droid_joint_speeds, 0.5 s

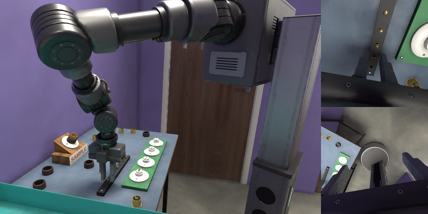R joints 150 25 -138 117 -52 40 -172, 453 -239 485, 0 0 -100, -26 -97 0, 110. L joints 66 71 -117 114 -46 -25 66, 293 452 32, 0 0 -100, -85 -52 0, 22. Torso joints 860. Camera -242 795 453, 65 -72 -26, -74 -68 4

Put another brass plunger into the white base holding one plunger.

[0.00, 0.00, 0.00, 0.00, 0.00, 0.00, 0.00, 0.00, 0.02, -0.01, -0.04, -0.01, 0.02, 0.01, 0.00, 1.00, 0.000]
